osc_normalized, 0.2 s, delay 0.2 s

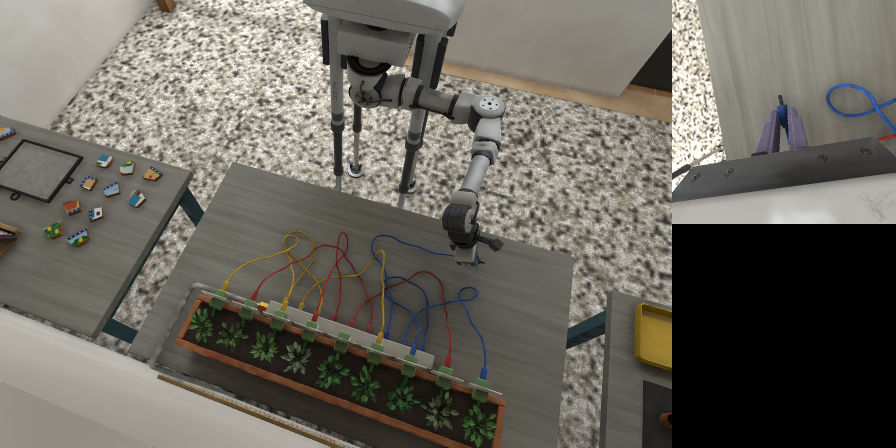R 625 446 50, -3 42 -91, 100 5 -1, 12. Base. Camera 1179 252 1169, -42 -18 -89, -33 94 -3

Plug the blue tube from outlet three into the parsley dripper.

[0.108, -0.135, 0.238, -0.042, 0.025, -0.181, 1.00, 0.000, 0.000, 0.000]
